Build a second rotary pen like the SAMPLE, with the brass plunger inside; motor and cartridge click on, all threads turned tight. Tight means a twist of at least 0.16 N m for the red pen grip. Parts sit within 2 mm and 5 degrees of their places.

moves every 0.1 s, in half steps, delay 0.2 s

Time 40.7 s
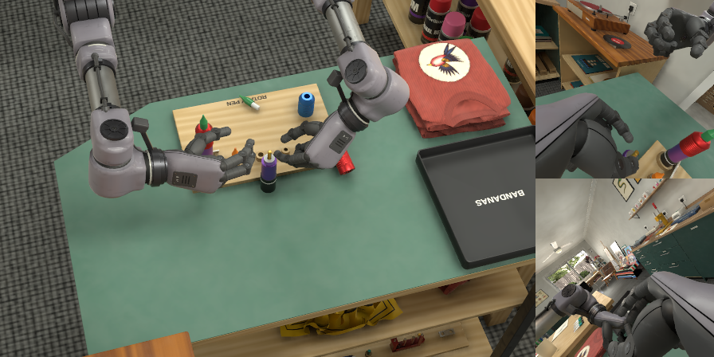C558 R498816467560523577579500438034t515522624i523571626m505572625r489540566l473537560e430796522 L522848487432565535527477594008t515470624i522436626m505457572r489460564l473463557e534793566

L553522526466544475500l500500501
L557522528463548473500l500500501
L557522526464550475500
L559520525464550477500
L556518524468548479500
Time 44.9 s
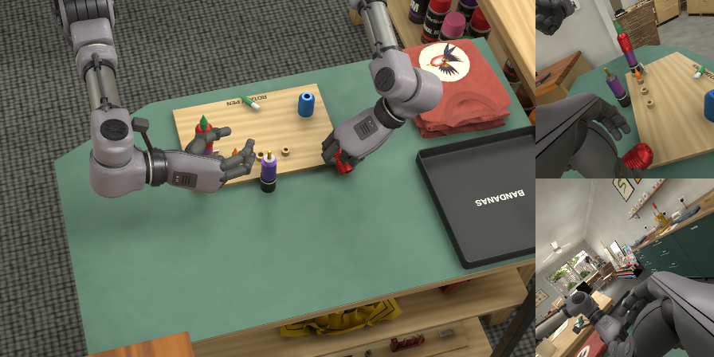C558 R498816467560523577579500438034t515522624i523571626m505572625r489540566l473537560e430796522 L551871500492598516589500546048t515484625i523421625m505421625r489460566l473463560e550792569

L498528502t500496500i500503500m500503500
L500514500t500494500i500505500m500505500
L500506500m500505500
Lt500496500i500505500m500505500
Lt500496500i500505500m500505500
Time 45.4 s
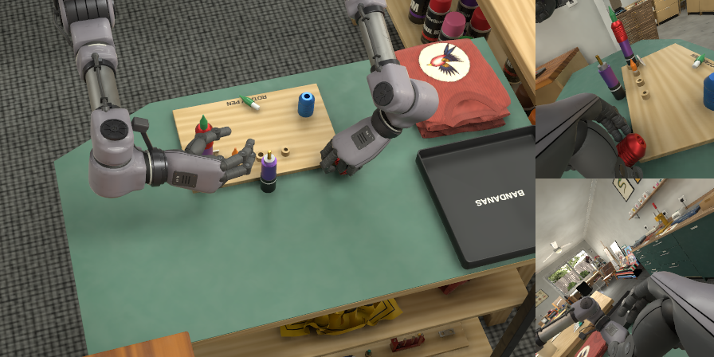C558 R498816467560523577579500438034t515522624i523571626m505572625r489540566l473537560e430796522 L551877501492598516589500546040t515480624i523426625m505426625r489460566l473463560e549793566

Lt500496500i500505500m500505500
Lt500496500i500505500m500505500
Lt500496500i500505500m500505500
Lt500501500i500505500m500501500
Lt500497499i500501499m500502499
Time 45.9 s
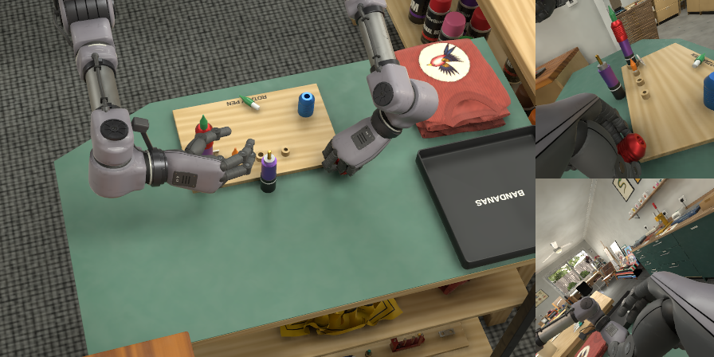C558 R498816467560523577579500438034t515522624i523571626m505572625r489540566l473537560e430796522 L551877501492598516589500546029t515476625i522432625m505432626r489460566l473463560e549793566

Lt501492498i500502499m500503498r500500498l500500498
Lt501486497i500503499m500505498r500500497
L500496500i500504499l500500497
L500484500i500505499r500500497
L500474500t501489498m500506498r500500497l500500498
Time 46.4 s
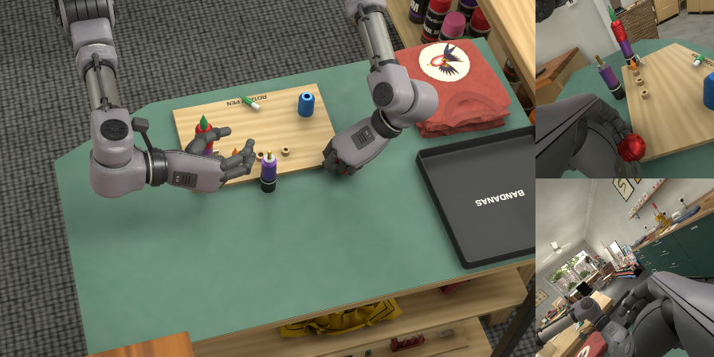C558 R498816467560523577579500438034t515522624i523571626m505572625r489540566l473537560e430796522 L551876501492598516589500546027t515475624i522432625m505433625r489460564l473463557e549793567

L500468500l500500498
L500466500r500500497l500500498
L500466500
L500472500r500499497l500499498
L500486500
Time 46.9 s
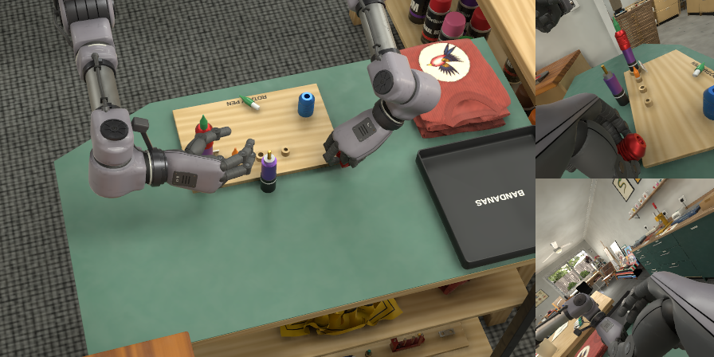C558 R498816467560523577579500439034t515522624i523571626m505572625r489540566l473537560e430796522 L551868501492599515589500546027t515475624i522433625m505433625r489460560l473463554e549792570

hold
Lr500499498l500499498
hold
R502508502t500498500i500503499m500503500 L500498500500498502500
R505526505502500500500t500494500i501506499m500506500 L496496499499492508500
R511550508504500497500 L490492498500484514500
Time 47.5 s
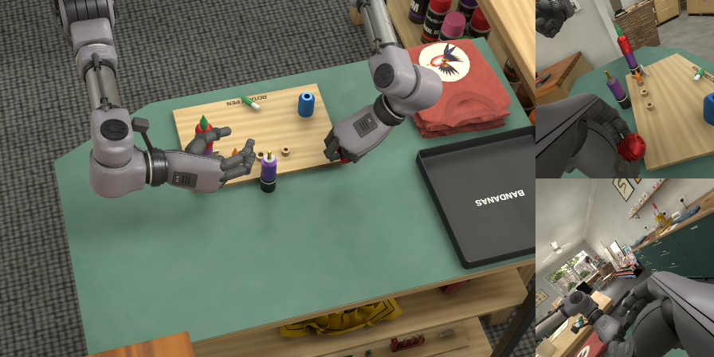C558 R498817467560523577579500439035t515522624i523572626m505572625r489540566l473537560e430796522 L550867500492598516589500546027t515475624i522433625m505433625r488458556l472461551e550792571

R517572516 L483488495503476520500
R520592523502500498500 L478484491504468526500
R521608531502500500500 L476480492505464532500
R522610535 L475478494505462534500
R521602533498500502500 L472476492506462536500
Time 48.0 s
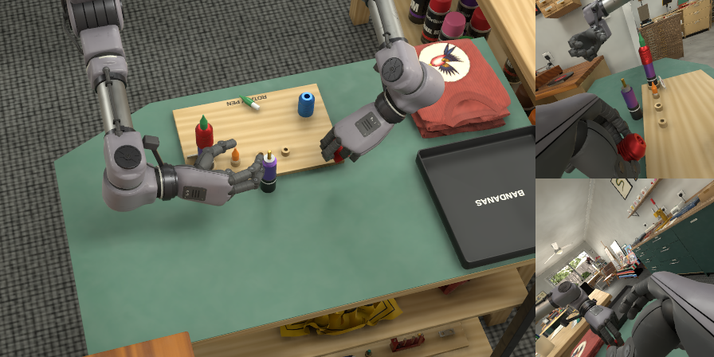C558 R502837472560519577579500439046t515516624i523577625m505578625r489540566l473537560e435796520 L545863499469594514574515565027t515475624i522433625m505433625r488458556l472461551e555790575

R519590529496500503500 L472474492504462538500
R517578528494500503500 L472476492504462540500
R516558526 L475478494506462538500
R514542522 L474480492506460538500
R510526515498500502500 L474482492506460536500
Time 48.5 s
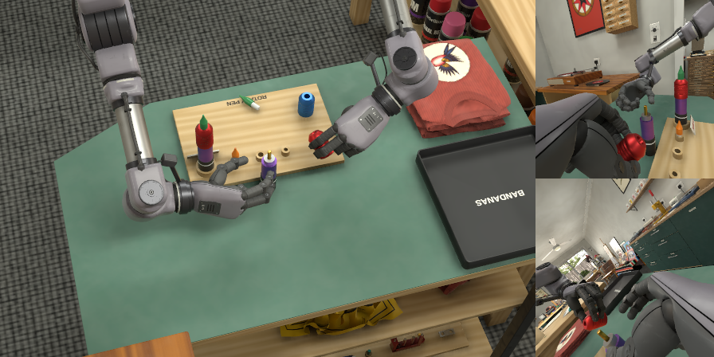C558 R507859480560521577579499439046t515516624i523577625m505578625r489540566l473537560e441795512 L537856496438578502540530587027t515475624i522433625m505433625r488458556l472461551e559786582

R503514508 L473484494506460536500
R500504502 L471482494505460534500
L467480493508460535500
L464478491508460535500
L460476490508460535500
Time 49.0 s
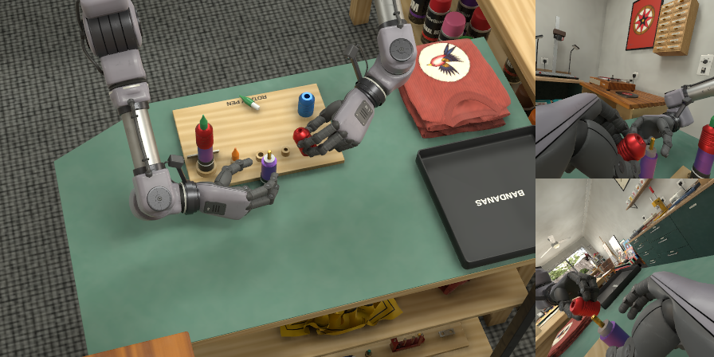C558 R508863482560522577579500439046t515516624i523577625m505578625r489540566l473537560e443795510 L529850494419555480497530595027t515475624i522433625m505433625r488458556l472461551e554784589

L458474490508460535500
L460474490507464533500
L462474492509466533500
L469480493509468529500
L477490494506472525500
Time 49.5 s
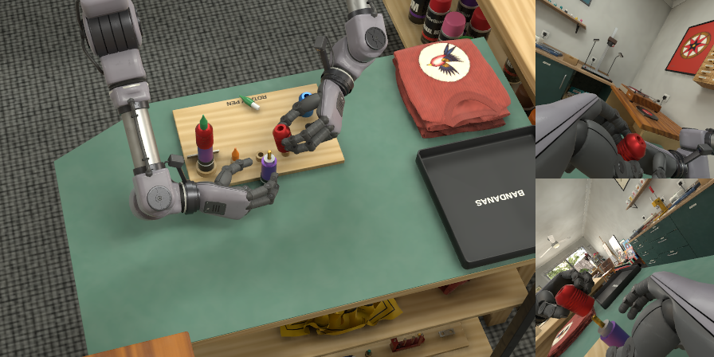C558 R508863482560522577579500439046t515516624i523577625m505578625r489540566l473537560e443795511 L518843490417532454457516589027t515475624i522433625m505433625r488458556l472461551e539781595

L483498495505478521500
L489504496505484517500
L491514497504488512500
L498516498501492506500
L500510498
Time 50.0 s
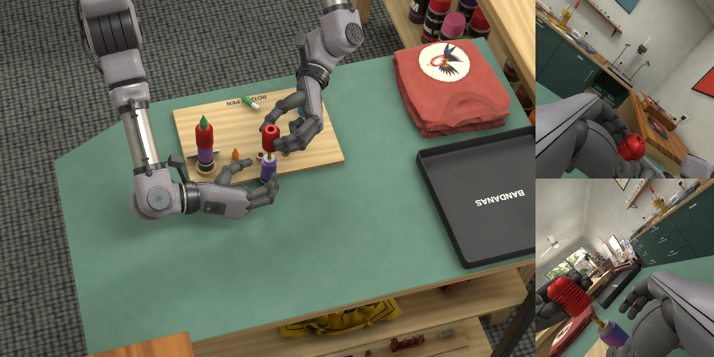C558 R508863482560522577579500439046t515516624i523577625m505578625r489540566l473537560e443795511 L514843488422521440439502579027t515475624i522433625m505433625r488458556l472461551e530780595

hold
hold
R503504504 L500508502
R505510505 L500514502
R507512507 L500516500
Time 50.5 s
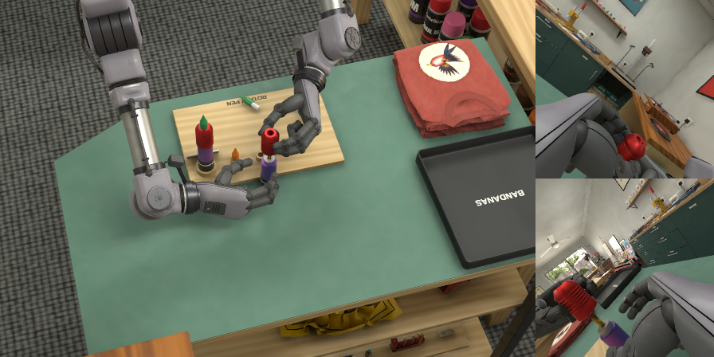C558 R508863482560522577579500439046t515516624i523577625m505578625r489540566l473537560e443795510 L514844488423520439438501578027t515475624i522433625m505433625r488458556l472461551e531781594

R505512507 L500518500
R506512509 L500518500
R507510507 L500516500
R507510507 L500516500
R505512507 L500516500
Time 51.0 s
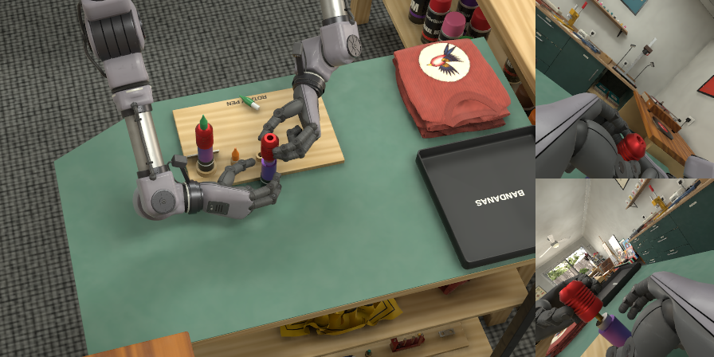C558 R510866484560522577579500439046t515516624i523577625m505578625r489540566l473537560e444794508 L514849488423520439438501578027t515475624i522433625m505433625r488458556l472461551e532783591

R505514507 L500514500
R505512507 L500510500
R505510507 L500508500
R503510508t500503500i500499500m500498500 L500508500
R503506504t500506500i500496500m500495500 L500508500
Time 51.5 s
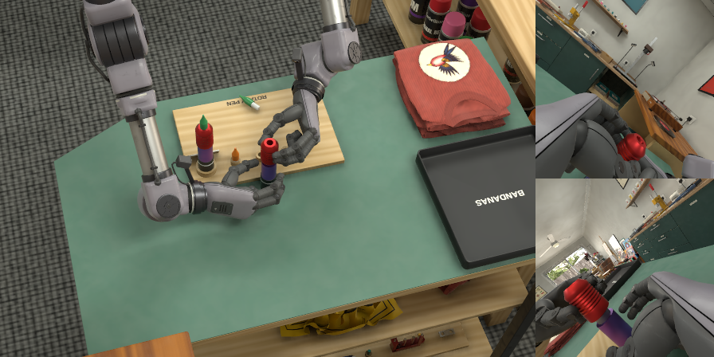C558 R512869486560522577579500439046t515516624i523577625m505578625r489540566l473537560e446794504 L514852488423520439438501578027t515475624i522433625m505433625r488458556l472461551e533784589

R502504500m500495500 L500508500
Rt500504500i500496500m500495500
Rt500503500i500496500m500495500 L500502500
Rt500503500i500496500m500495500 L500502500
Rt500503500i500496500m500495500
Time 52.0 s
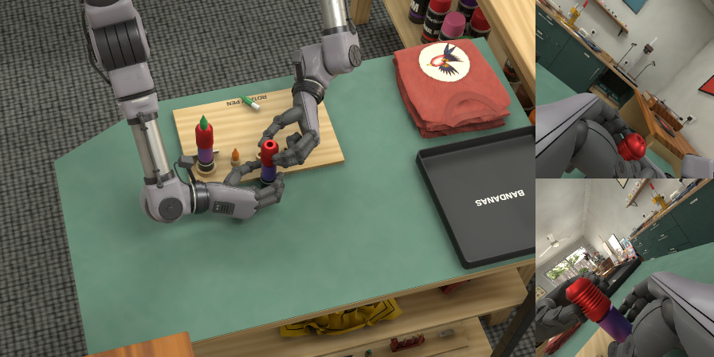C558 R512870487560522577579500439034t515522624i523572625m505571625r489540566l473537560e447793502 L514853488423520439438501578027t516475624i522433625m505433625r488458556l472461551e533785588

Rt500503500i500497500m500495500
R498502502t500503500i500497500m500500499
Rt500499500i500497500m500500499 Lt500489497i500506499m500505499r500499500l500499499
Ri500499500
Rt501517495i499493498m500489496r500500499l500500499
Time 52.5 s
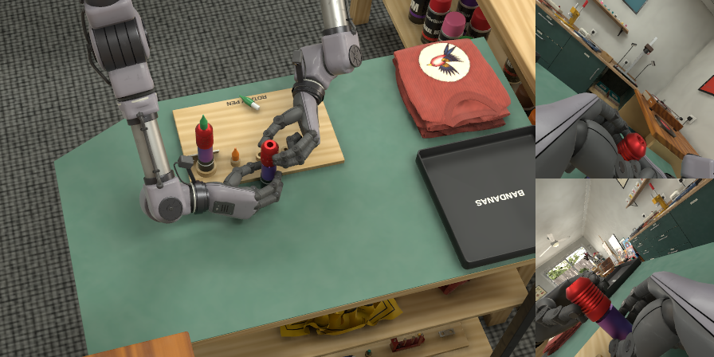C558 R512870487560522577579500439029t515525624i522568625m505569625r489540566l473537560e447793502 L514853488423520439438502578027t516475624i522433625m505433625r488458556l472460551e533785588

Rt503536486i499483495m500480493r500500497l500500497
Rt506547476i498476491m500474488 L500502500502506500500t500486496i500506498m500506498l500500501
Rr500500497 L504504497500536500500t500479494i499510497m500509497
Ri498476491r500500497l500500498 L509504493500570500500t501478494i499511497m500510497
Rt507545476l500500498 L512504486500590498500t501478493i499512497m500511496
Rr500500497l500500498 L506502485502594498500
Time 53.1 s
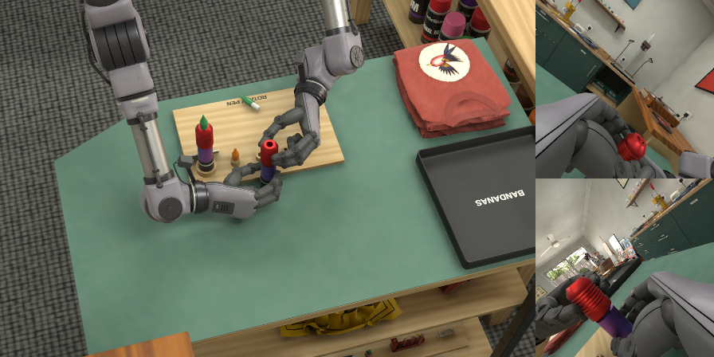C558 R512870487560522577579499439023t514528624i522566625m505566625r489540562l473537557e447793502 L514853488414519452452502588026t515474624i522433625m505433625r488457556l472460551e539787584

Rt507546475r500501497l500500498 L503500483502594498500
L499498484502594498500t500483496i499509498m500508498
Rr500501498l500501498 L495500483502594498500t500494499i500503499m500503499
R498502500500500502500 L492500485502590498500t501500500i500499500m500499500
Rr500501498l500501498 L494498491502558498500t500501500
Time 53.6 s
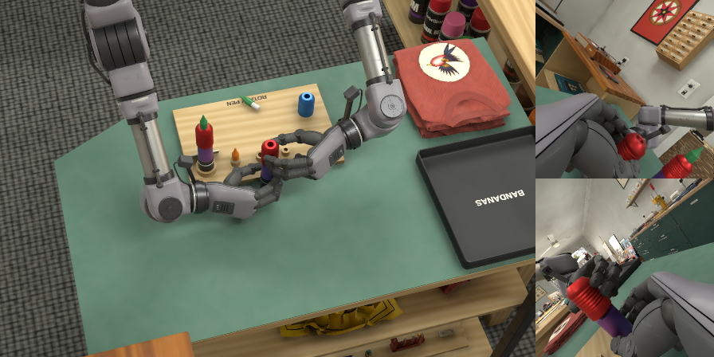C558 R512870487560522577579499439023t514528624i522566625m505566625r488541558l473537554e447793502 L514853487407520530531502595026t515474624i522433625m505433626r488457556l472460551e548795550

L498500500502514498500i500499500m500499500
L506500513502460498500t500500499i500499500m500499500
Rr500501499l500501499 L513494518499418496500t500502500i500497500m500497500
L511494529499394496500t500505500i501494500m500494500r500501503l500501502
L504500526500386500500m500494499r500502506l500502505
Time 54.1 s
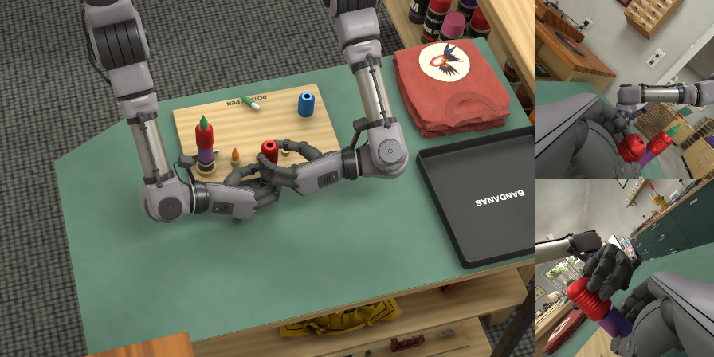C558 R512870486560523577579500439023t515528624i522566625m505566625r488542556l473539551e447793502 L514853486412521542543501590031t515476624i522431625m505430626r488457556l472460551e548795553

L498506525500384500500t500503500i500497500m500497499r500503507l501502506
L496508525500388500500t500498500i500501500m500501500r500502507l500501506
L491506520502398500500t500494500i500505500m500504500
L490504514504406499500t500495500m500504500l500500502
L487500508502418500500t500496500i500505500m500505500
